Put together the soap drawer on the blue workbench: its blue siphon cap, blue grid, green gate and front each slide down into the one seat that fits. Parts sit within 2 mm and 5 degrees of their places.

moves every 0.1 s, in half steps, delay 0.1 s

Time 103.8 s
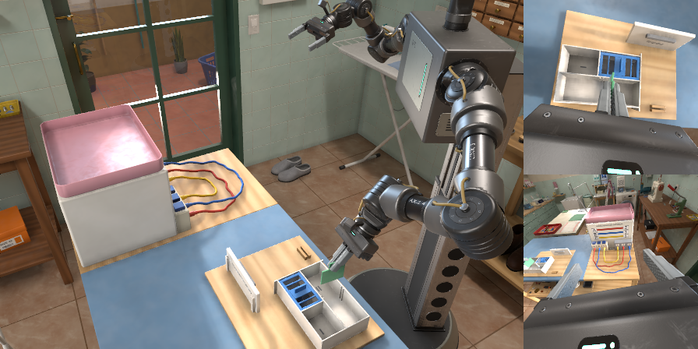C536 R536635652421531447442490581110e630657703 L549716445445580474456499590003e598636402

L505524489
L503524495
L500518498
L500510500
hold
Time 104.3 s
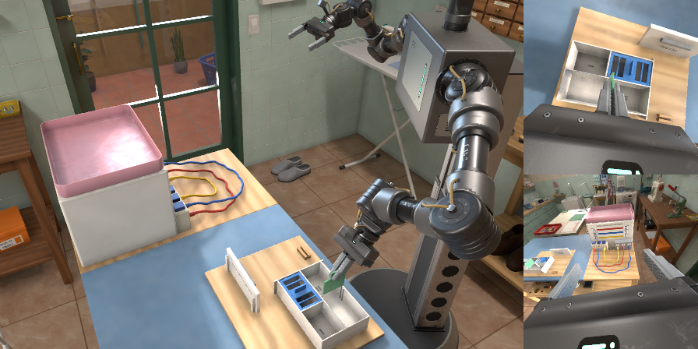C536 R536634651421531447442490581110e630657703 L549721442448580470451500587003e600637402

hold
L500500502
hold
hold
hold
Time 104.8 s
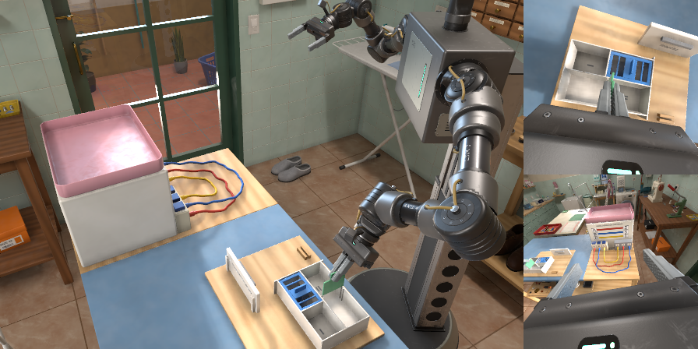C536 R536635652421531447442490581110e630657703 L549721442447580471451500587003e600637402

hold
L498502500503502495500
L499506498505502489500
L499508498
L500510498
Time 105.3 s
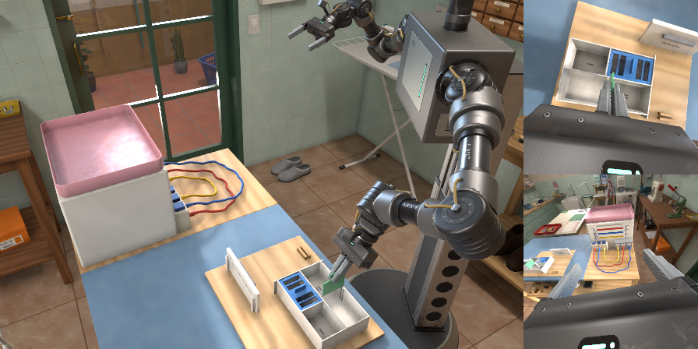C536 R536635652421531447442490581110e630657703 L549722442451583473452500588003e599637402

L499508498
hold
L498500500
L498502500
L500504502499502506500
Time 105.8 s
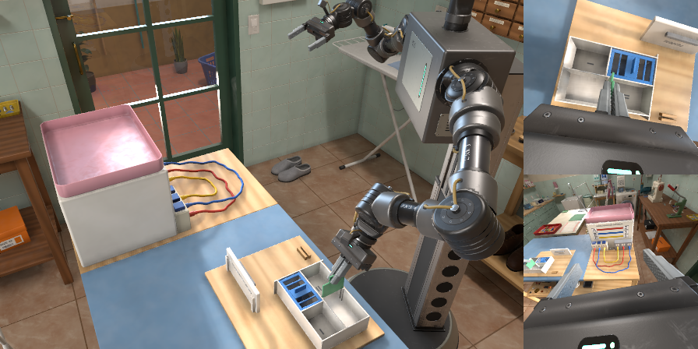C536 R536635652421531447442490581110e630657703 L548723442451583473452500588003e600637402

L501508502496500509500
L504510501496500509500
L504510501
L502506499
hold
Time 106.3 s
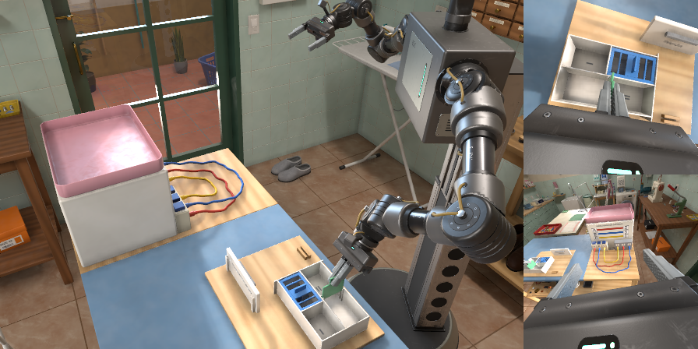C536 R536635652421531447442490581110e630657703 L549725442447580471452500588003e605638401

hold
L500500500
hold
L500510500
L500526500
L500540500
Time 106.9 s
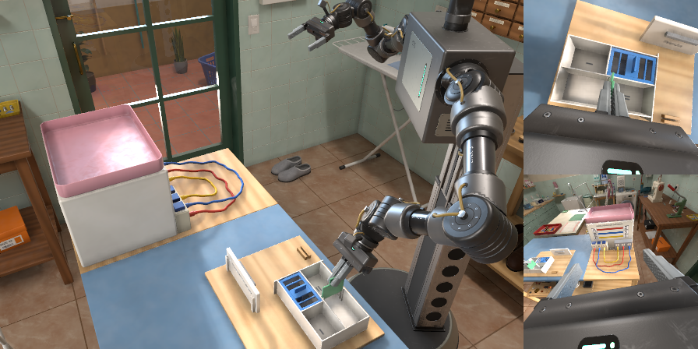C536 R536635652421531447442490581110e630657703 L549727442447580471452500588003e605639401

L500546500
L500538500
L500524500
L500510500
hold
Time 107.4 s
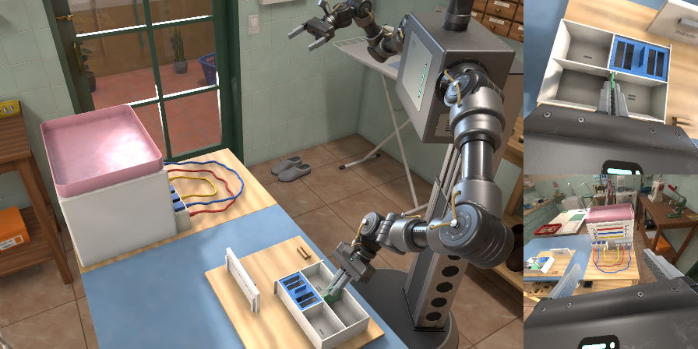C536 R536635652421531447442490581110e630657703 L549735442447580471452500588003e605644403

hold
hold
L500504500500500500535
hold
hold
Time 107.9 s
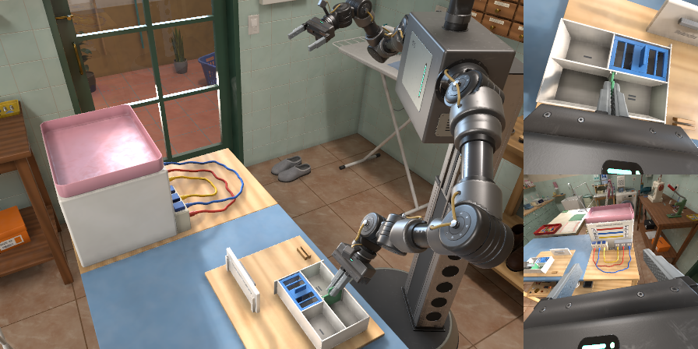C536 R536635652421531447442490581110e630657703 L549736442447580471452500588017e605644403

hold
hold
hold
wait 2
L503486503
L505470503
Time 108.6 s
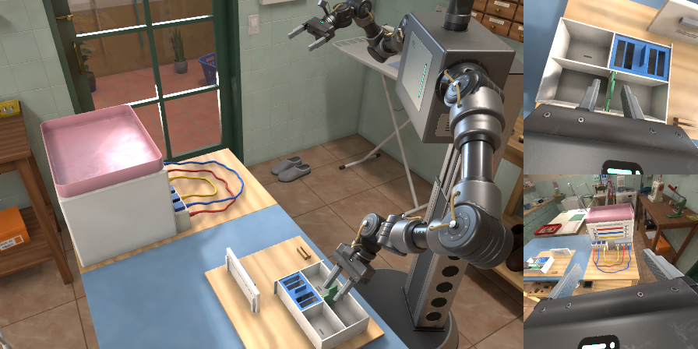C536 R536635652421531447442490581110e630657703 L549736442447580471452500588038e605644403

L501448504500502500500
L495438505500506500500
L480450505500516500500
L466472506498526500500
L453488507498534500500
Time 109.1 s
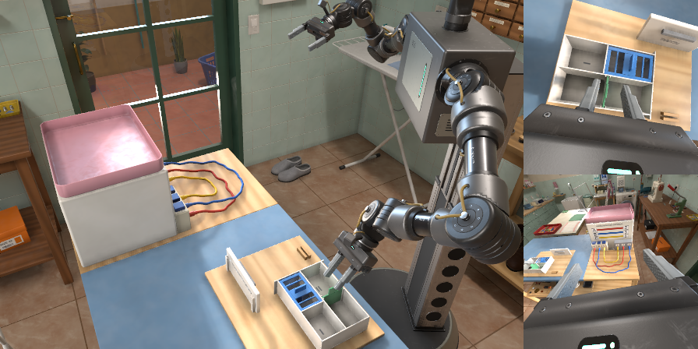C536 R536635652421531447442490581110e630657703 L547724444445580475459500591038e606637400

L444492509500538500500
L444494511502540500500
L443494513502540500500
L443492513500540500500
L443492513500540500500
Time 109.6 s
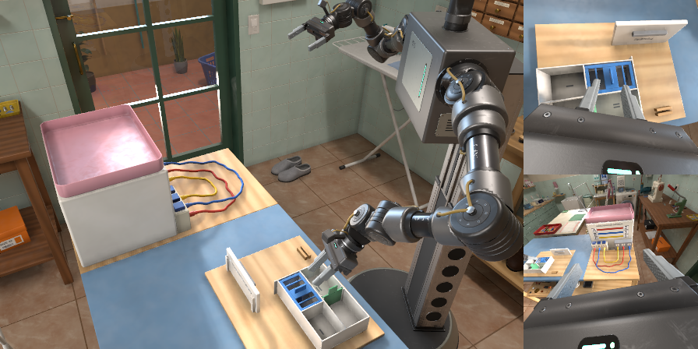C536 R536635652421531447442490581110e630657703 L533722446440580494491500600038e606635400

L446494511500540500500
L446494511500540500500
L446492511500540500500
L448492512500540500500
L448494512500540500500
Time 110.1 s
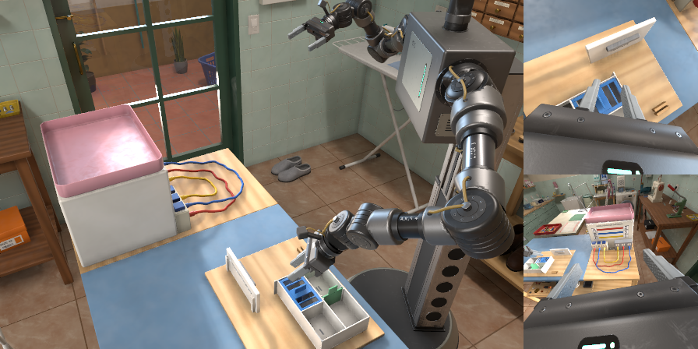C536 R536635652421531447442490581110e630657703 L520721449441580515526501597038e601634401

L448494512500540498500e462498513
L448494510500540498500e457498516
L448494510500540500500
L448494510500540500500
L448492510500540500500
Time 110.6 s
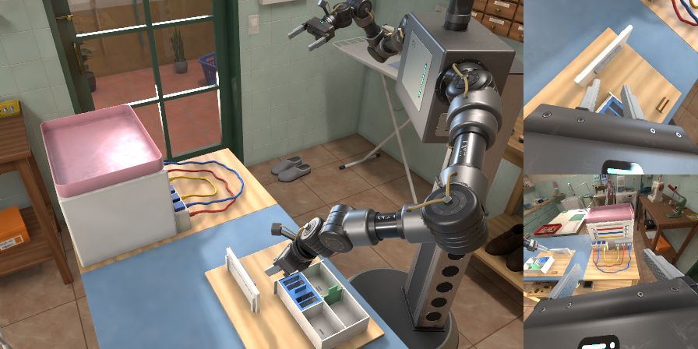C536 R536635652421531447442490581110e630657703 L507720452451580534558500582038e590635406

L450494510500540500500
L450496510500540500500
L453496509500538500500
L455496507500536500500
L464500506500528500500
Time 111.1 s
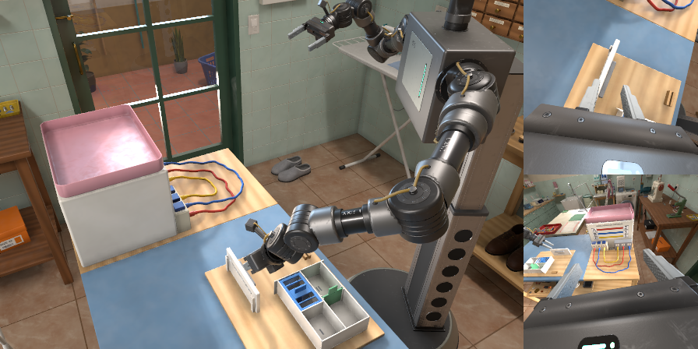C536 R536635652421531447442490581110e630657703 L494718455465580549582500558038e574635416

L476508506498518500500
L488518505498508500500
L495524505
L497520503
L500510500500500500500
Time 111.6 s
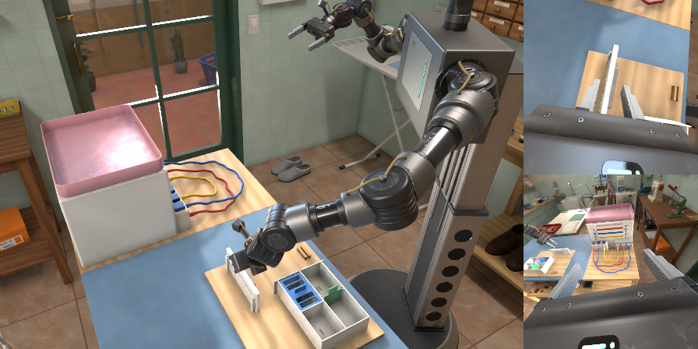C536 R536635652421531447442490581110e630657703 L489722456471580553588500548038e567637422

L500502500
L500500500
hold
hold
L499510504
L497520505
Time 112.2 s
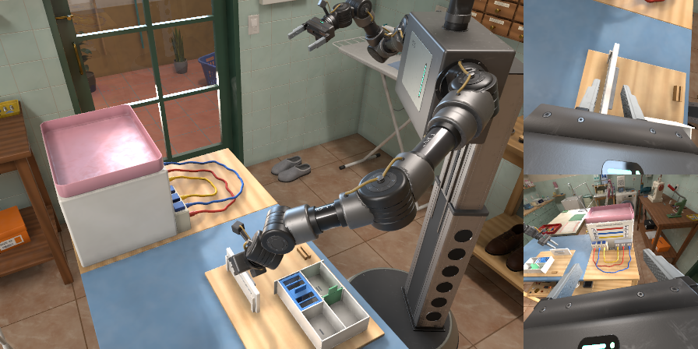C536 R536635652421531447442490581110e630657703 L489723456471580553588500548038e566638423

L496532509
L493534511
L493534511
L496526509
L497516505
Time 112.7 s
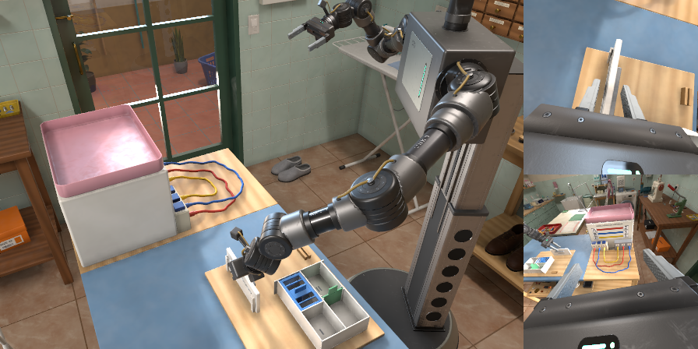C536 R536635652421531447442490581110e630657703 L488731459471580553588500547038e564643428

hold
hold
hold
L502500500500500500462
hold
hold
